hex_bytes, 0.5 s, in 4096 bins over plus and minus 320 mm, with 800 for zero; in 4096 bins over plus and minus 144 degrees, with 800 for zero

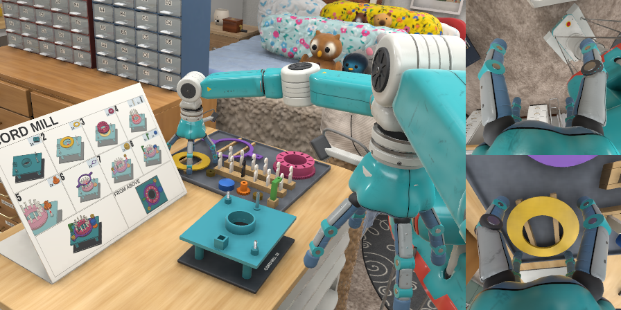R -86 626 1232, -1 100 1, 3 1 -100, 124, tips 0 -69 123, 68 0 123, 0 68 123, -68 0 123. L 177 335 439, 0 100 0, -9 0 100, 126, tips 0 73 123, 73 0 123, 0 -73 123, -73 0 123. Base. Camera 1380, 2 44 90, 100 -5 0

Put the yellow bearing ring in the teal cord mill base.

7FD7FF8078008008001878008247FE7DE8008018007E4801822800801800800800800800800000800800800800800800800800800800800800800800800
